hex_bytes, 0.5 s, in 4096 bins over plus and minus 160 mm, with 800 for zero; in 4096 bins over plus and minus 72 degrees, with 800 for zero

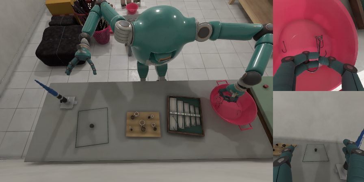R -323 581 403, 4 14 -99, -99 -12 -6, 126, tips 0 -75 146, 12 74 147, -12 74 147. L 586 768 317, 4 100 -4, -78 5 62, 0, tips 0 8 129, 12 -6 130, -12 -6 130. Base. Camera 1567, -1 90 44, 100 1 0

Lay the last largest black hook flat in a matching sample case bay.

800800800800800800000800800800800800800800800800B79B26689923868CECFFF800800800800800800800800800800800800
